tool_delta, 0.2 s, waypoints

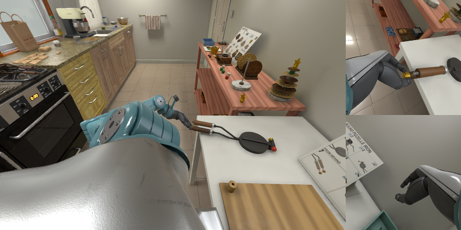R 578 253 -225, 46 87 20, 80 -50 34, 12, tips 15 28 124, 15 67 126, 6 44 74. L 93 519 548, 69 50 -52, -24 -52 -82, 8, tips 16 -30 124, 16 -62 125, 6 -43 70. Base. Head 80 39. Camera 543, 0 62 78, 100 0 0

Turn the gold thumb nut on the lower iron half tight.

R500500500500500500501t499499500i501500500m500500500 L500503500550501571492t500489497i502512496m500500496 B500500500 E500500
